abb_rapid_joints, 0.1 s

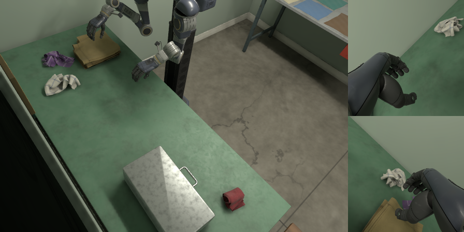R joints 3 -3 16 135 27 -83 -23, 408 -214 1013, 30 7 -95, 93 22 31, 49, tips 15 14 124, 21 79 125, 4 79 125, -13 79 122, -27 81 110. L joints 82 -11 -53 138 29 -90 -38, 384 218 1012, 29 -8 -95, -92 26 -30, 50, tips 15 -14 124, 21 -79 125, 4 -79 125, -13 -80 121, -28 -82 109. Torso joints 637. Base. Camera 956 1059 2041, -43 -40 -80, -77 63 10
T_ROB_R: MoveAbsJ [3.3,-2.9,16.0,135.0,26.9,-82.7,-23.5], vmax, fine, tool0;
T_ROB_R: g_MoveTo 49.4;
T_ROB_R: Set_thumb [15.1,14.4,124.5];
T_ROB_R: Set_index [21.0,78.8,125.3];
T_ROB_R: Set_middle [3.6,78.9,125.0];
T_ROB_R: Set_ring [-12.7,79.4,121.8];
T_ROB_R: Set_little [-27.3,81.3,109.6];
T_ROB_L: MoveAbsJ [82.2,-10.9,-52.7,137.9,29.4,-90.4,-37.7], vmax, fine, tool0;
T_ROB_L: g_MoveTo 49.8;
T_ROB_L: Set_thumb [14.7,-14.4,124.1];
T_ROB_L: Set_index [21.0,-79.0,125.4];
T_ROB_L: Set_middle [3.9,-79.3,125.1];
T_ROB_L: Set_ring [-12.9,-79.9,121.2];
T_ROB_L: Set_little [-27.9,-82.0,109.5];
Set_torso [637.2];
Set_base [0.0,0.0,0.0];

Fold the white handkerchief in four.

T_ROB_R: MoveAbsJ [2.6,-3.2,15.3,135.8,25.9,-82.5,-22.5], vmax, fine, tool0;
T_ROB_R: g_MoveTo 49.6;
T_ROB_R: Set_thumb [15.2,14.2,124.5];
T_ROB_R: Set_index [20.9,78.8,125.3];
T_ROB_R: Set_middle [3.6,79.0,125.0];
T_ROB_R: Set_little [-27.2,81.5,109.5];
T_ROB_L: MoveAbsJ [83.0,-10.6,-51.7,137.7,30.8,-91.0,-38.5], vmax, fine, tool0;
T_ROB_L: g_MoveTo 49.7;
T_ROB_L: Set_thumb [14.8,-14.2,124.1];
T_ROB_L: Set_index [20.9,-79.4,125.4];
T_ROB_L: Set_middle [3.9,-79.1,125.1];
T_ROB_L: Set_ring [-12.9,-79.3,121.3];
T_ROB_L: Set_little [-27.8,-81.3,109.4];
Set_base [14.4,-38.5,0.0];
